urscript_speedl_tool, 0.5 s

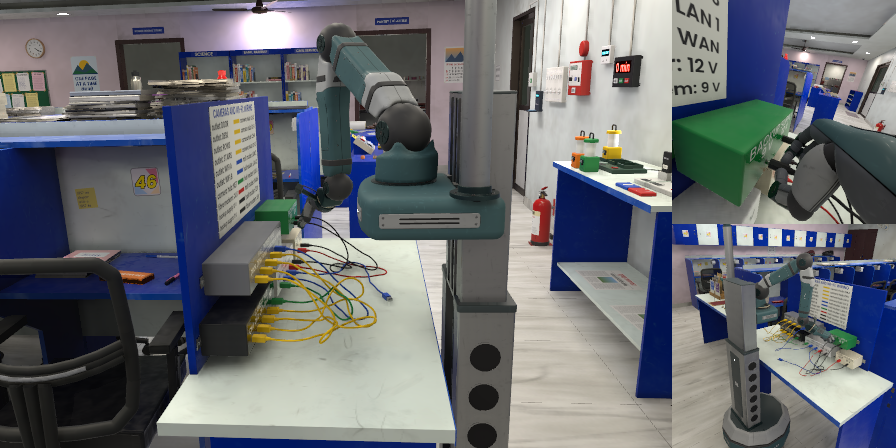R -120 398 1581, -53 82 19, 5 -19 98, 1, tips 18 35 106, 19 57 108, 7 45 62. Base. Camera 546, -1 24 97, 100 3 0

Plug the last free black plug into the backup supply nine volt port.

speedl(in_tool([0.004, -0.001, 0.002, 0.00, -0.01, -0.01]), a=5)
rq_move(255)
set_thumb([0.002, 0.019, -0.013])
set_index([0.004, -0.018, -0.013])
set_middle([0.000, 0.000, 0.002])
set_base([0.000, 0.000, 0.000])
